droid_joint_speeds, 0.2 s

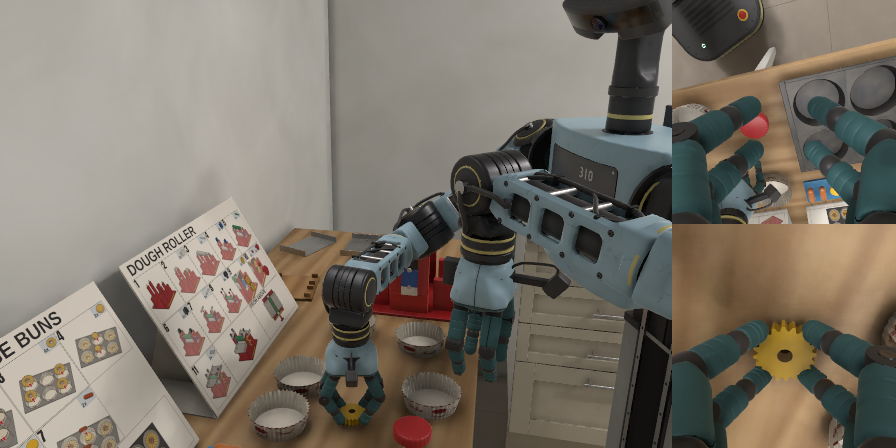R joints 55 4 -69 72 51 -94 65, 473 25 23, -1 -1 -100, 100 -9 -1, 22, tips 19 -18 131, 19 20 131, -19 18 130, -19 -17 131. L joints 98 71 -84 136 101 -97 -56, 334 221 234, 0 0 -100, 55 84 0, 31, tips 19 24 131, 19 -23 131, -19 -23 131, -19 24 131. Torso joints 705. Base. Camera 546 813 612, -6 -95 -32, -100 7 -2

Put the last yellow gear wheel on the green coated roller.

[0.23, 0.02, 0.22, 0.29, 0.17, -0.45, 0.12, 0.94, 0.000, 0.000, 0.000, 0.000, 0.000, 0.000, 0.000, 0.006, 0.003, 0.000, 0.000, 0.000, 0.00, 0.00, 0.00, 0.00, 0.00, 0.00, 0.00, 0.72, 0.000, 0.000, 0.000, 0.000, 0.000, 0.000, 0.000, 0.000, 0.000, 0.000, 0.000, 0.000, 0.000, 0.000, 0.000, 0.00]
